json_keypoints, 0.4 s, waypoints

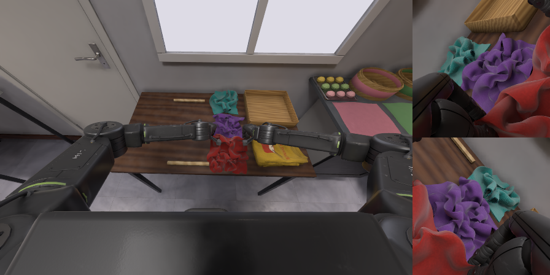R 502 -198 855, 4 0 -100, 98 22 4, 0, tips 10 30 105, 17 40 105, 2 40 106, -10 38 102, -23 40 92. L 507 -27 856, 3 0 -100, -92 40 -3, 0, tips 12 -33 105, 15 -44 106, 4 -38 105, -10 -38 102, -23 -40 92. Base. Head 0 58. Camera 123 -1 1459, 53 0 -85, 0 -100 0
{"right": {"points": [497.3, -197.1, 974.9, 492.0, -199.9, 854.6, 511.5, -195.5, 855.3], "thumb": [10.0, 30.0, 105.1], "index": [16.7, 39.8, 104.6], "middle": [1.6, 40.0, 106.5], "ring": [-10.3, 38.0, 102.0], "little": [-23.1, 40.1, 91.7]}, "left": {"points": [503.4, -27.2, 975.9, 497.9, -23.2, 855.7, 516.3, -31.1, 856.2], "thumb": [12.1, -33.4, 104.9], "index": [15.1, -43.7, 105.8], "middle": [4.3, -38.5, 105.4], "ring": [-10.0, -38.1, 101.9], "little": [-23.4, -39.7, 91.6]}, "base": [0.0, 0.0, 0.000], "head": [0.002, 1.011]}

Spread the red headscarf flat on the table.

{"right": {"points": [498.5, -197.1, 988.4, 493.0, -199.7, 868.1, 512.5, -195.5, 868.8], "thumb": [15.0, 52.0, 96.2], "index": [15.9, 27.6, 99.3], "middle": [3.6, 32.2, 102.5], "ring": [-10.2, 38.1, 101.7], "little": [-23.1, 40.5, 91.6]}, "left": {"points": [503.5, -21.9, 989.2, 497.6, -17.8, 869.0, 516.1, -25.5, 869.5], "thumb": [14.5, -53.3, 95.8], "index": [16.2, -30.5, 100.7], "middle": [4.0, -32.5, 102.2], "little": [-23.3, -40.3, 91.6]}, "base": [0.0, 0.2, 0.000], "head": [0.003, 1.010]}
